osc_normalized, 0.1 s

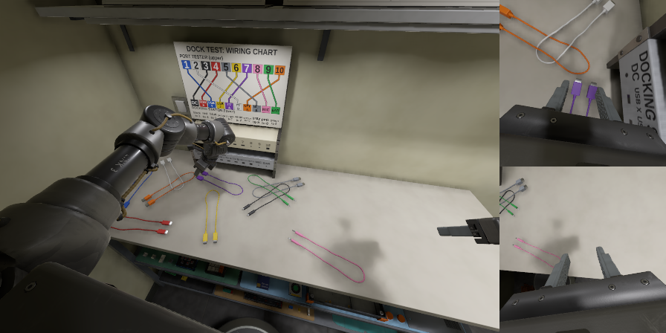R 474 -400 244, 41 14 -90, 34 -94 1, 50. L 646 427 58, 8 54 -84, 99 -14 0, 50. Base. Camera 130 23 655, 70 21 -69, 29 -96 0

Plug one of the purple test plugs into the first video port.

[0.000, 0.000, 0.000, 0.000, 0.000, 0.000, 0.09, 0.000, 0.000, 0.000, 0.000, 0.000, 0.000, 0.09, 0.000, 0.000, 0.000]
